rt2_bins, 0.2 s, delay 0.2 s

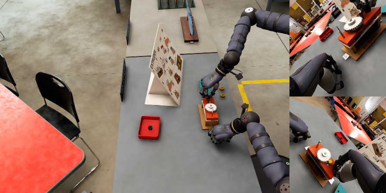R 490 -47 937, 2 1 -100, 83 56 3, 6, tips 15 35 124, 24 55 125, 6 56 125, -10 43 56, -22 42 51. L 415 153 847, 0 0 -100, -100 1 0, 11, tips 18 -28 107, 17 -65 108, 7 -44 74, -10 -40 66, -21 -39 60. Base. Camera 488 973 1923, 23 -68 -70, -96 -25 -7

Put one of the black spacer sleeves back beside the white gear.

0 128 128 136 128 128 128 217 128 125 128 128 131 128 128 130 128 128 128 128 128 128 128 128 128 128 128 128 128 247 128 128 128 128 131 128 128 128 128 128 128 128 128 128 128 128 128 128
